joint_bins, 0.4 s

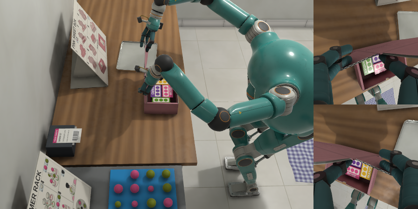R joints 137 64 -83 73 -65 73 -62, 672 -127 1011, 31 41 -86, 25 -91 -34, 49, tips 0 -33 145, 12 32 147, -12 33 147. L joints 118 57 -45 71 -89 90 -59, 675 129 1010, 31 -41 -86, -27 -90 34, 48, tips 0 33 145, 12 -32 146, -12 -33 147. Torso joints 318. Base. Camera 675 1235 2094, -3 -67 -74, -100 2 3

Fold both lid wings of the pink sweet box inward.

143 134 109 149 121 116 202 98 128 128 128 128 128 128 128 127 128 128 134 126 150 119 126 202 97 128 128 128 128 128 128 128 129 128 127 128 128 128
